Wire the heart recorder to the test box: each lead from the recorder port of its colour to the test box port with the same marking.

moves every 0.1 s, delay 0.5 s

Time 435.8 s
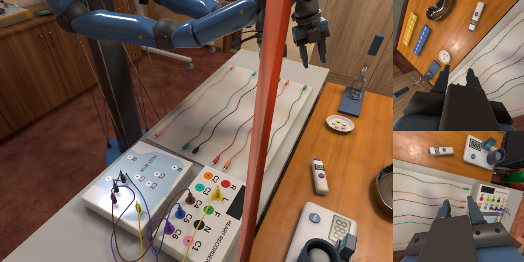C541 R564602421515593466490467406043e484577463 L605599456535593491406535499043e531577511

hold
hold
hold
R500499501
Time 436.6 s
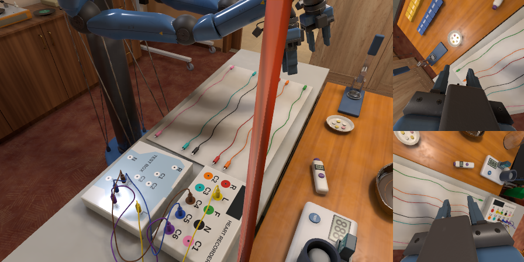C541 R578602439519593468500467406043e495578472 L614598478536593495407535488043e536577525

R498501498499499501500 L500501501501500500500
R497505496498498502500 L501505503502501500500
R493515488496495505500 L502516509506503499500
R489524479492492509500 L504527515511504498500
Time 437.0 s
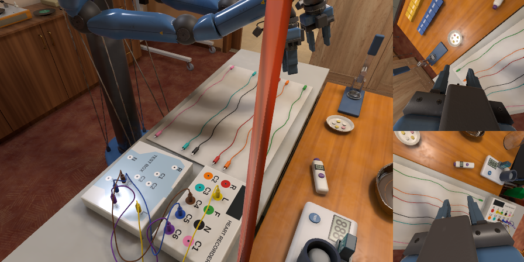C541 R579602439519593468500467406043e495578472 L615598479536593495407535488043e536577525

R483533471490489513500 L505537520515506498500
R478538466488487516500 L504541525518507498500
R474540465488486517500 L503542528519507498500
R473538467489486518500 L501540528519508498500
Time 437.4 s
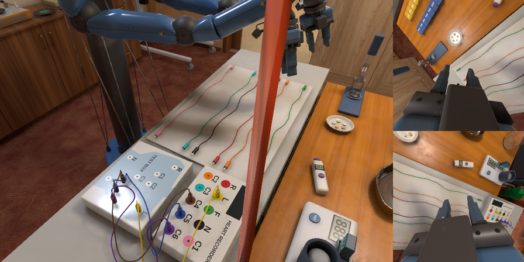C541 R576606436516592464507463408043e494581471 L615603482537593501407537494043e536580525

R471535469490486520500 L499539529520508500500
R469533471491487521500 L497536529520508500500
R468532473492487521500 L496533529519508501500
R467530474492487521500 L494532528519507502500
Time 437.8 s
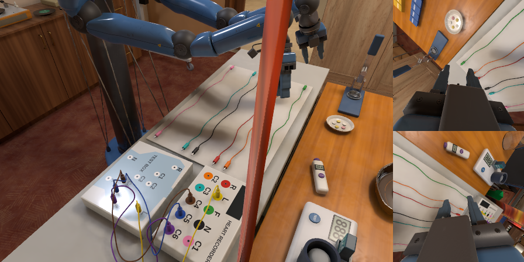C541 R566623421502587450536453419043e491594469 L617621493541589521409538514043e534593526

R465528476493488522500 L493529529520507502500
R465526478494489523500 L492527528520508502500
R465524480496490523500 L492524528520507503500
R465522482496490523500 L491522527519506504500
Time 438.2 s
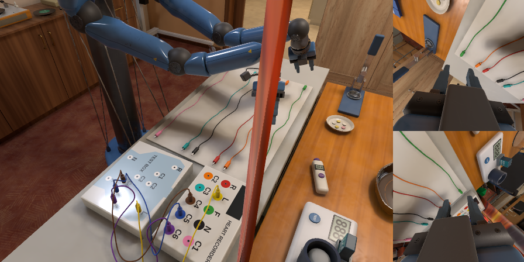C541 R554636410489579440562458433043e486608466 L616636504543581539411532533043e530608528

R469518486497491520500 L491519523516506504500
R475514489498494516500 L492514518513505503500
R484508493499497510500 L495508511509503501500
R492504497499498505500 L497503505
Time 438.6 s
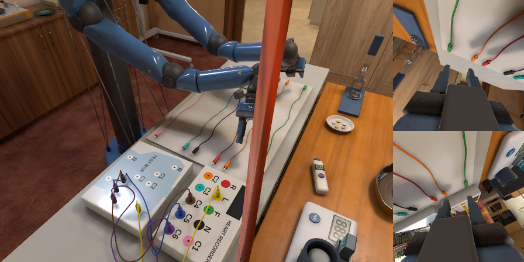C541 R537649398474566430585482451043e478621465 L613649518546567559416513552043e524620532

L499501502501500500500
hold
hold
hold
